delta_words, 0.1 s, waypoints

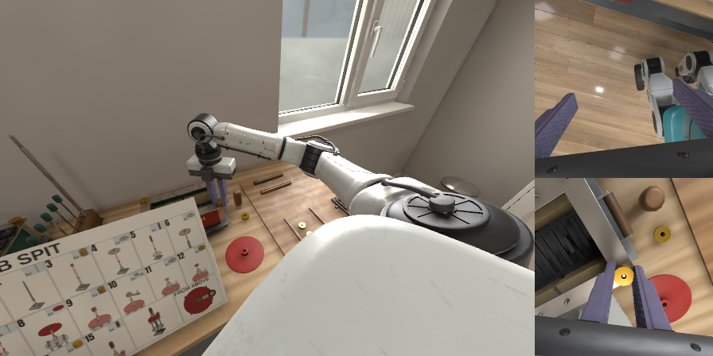R -161 434 431, 0 100 0, 99 0 -16, 23. L -312 196 -197, 0 100 0, 61 0 79, 128. Base. Head -52 38. Camera 561, 0 61 79, 100 0 0

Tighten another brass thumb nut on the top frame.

R cw 27 close 23 L right 0 B500500500
